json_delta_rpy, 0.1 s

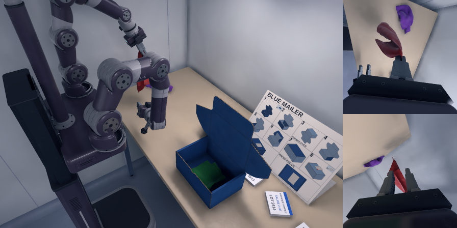R 314 58 156, 13 95 -27, -91 22 36, 30. L 425 218 355, 37 0 -93, 93 -1 37, 2. Base. Camera -64 -870 951, 38 65 -66, 85 -53 -3

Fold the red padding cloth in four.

{"right": {"position": {"x": 10.9, "y": -3.9, "z": 1.3}, "rotation": {"roll": 0.9, "pitch": -5.1, "yaw": -2.9}}, "left": {"grip": 0.03}}
